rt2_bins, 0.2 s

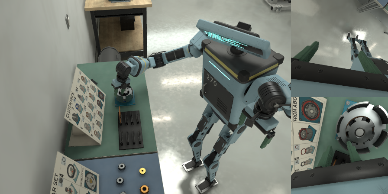R 563 -360 106, 21 -7 -98, -96 -19 -19, 40. L 275 408 446, 0 0 -100, 0 -100 0, 110. Base. Camera 879 732 1217, -29 -63 -71, -90 43 -1

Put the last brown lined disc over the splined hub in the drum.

0 127 144 134 119 101 129 162 128 128 128 128 128 128 0 128 128 128
